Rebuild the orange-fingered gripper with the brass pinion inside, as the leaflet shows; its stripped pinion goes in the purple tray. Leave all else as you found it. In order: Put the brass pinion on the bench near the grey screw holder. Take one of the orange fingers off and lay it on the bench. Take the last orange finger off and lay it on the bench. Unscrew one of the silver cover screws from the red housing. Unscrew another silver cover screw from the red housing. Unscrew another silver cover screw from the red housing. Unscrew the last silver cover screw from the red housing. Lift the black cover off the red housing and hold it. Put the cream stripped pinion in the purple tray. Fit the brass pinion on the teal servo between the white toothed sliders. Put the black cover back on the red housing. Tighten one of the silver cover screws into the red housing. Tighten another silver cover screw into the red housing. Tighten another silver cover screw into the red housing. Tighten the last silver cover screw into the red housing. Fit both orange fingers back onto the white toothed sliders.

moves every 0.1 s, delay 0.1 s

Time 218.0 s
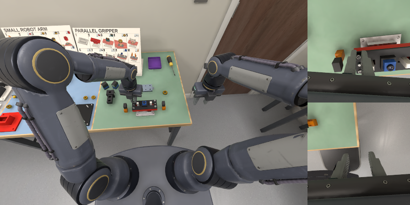C559 R557631330500600500600500507040e579536264 L473654348500600500600500498009e448542296 E496558

L497499497500442500500
L498499497500442500500
L498499497500446500500
L499499497500465500500
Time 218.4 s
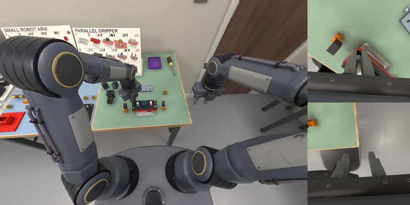C558 R557627334500600500600500508040e579532268 L472651350500600500566500575009e456537296 E496558

L500499498500487500500
hold
L500499499
L500499499500501500510
